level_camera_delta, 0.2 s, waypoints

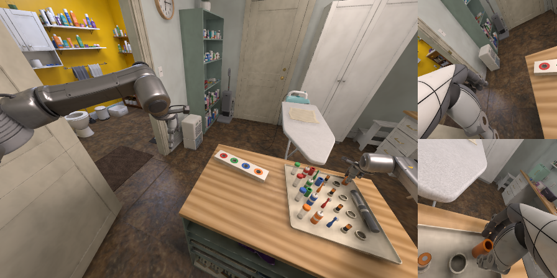R 760 612 502, 1 100 1, 75 -1 66, 35, tips 14 25 134, 26 76 135, 7 76 135, -11 44 72. L -144 324 484, 0 100 0, 8 0 -100, 104, tips 9 10 133, 25 -112 135, 6 -113 135, -11 -113 131. Base. Camera 661, 0 57 82, 100 0 0

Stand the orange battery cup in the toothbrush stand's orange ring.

R500500500500500500494t501504500i500495500m500495500r500500500 L500500500500500500500 B500500500
